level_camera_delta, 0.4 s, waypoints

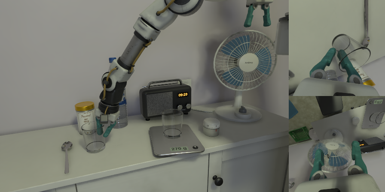R 411 -55 717, 0 100 0, -96 0 -28, 72. L -162 291 607, -30 95 7, -92 -31 23, 6. Camera 360, -1 26 96, 100 5 0

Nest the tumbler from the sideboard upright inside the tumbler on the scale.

R500500500500500500500 L500497501500501499494
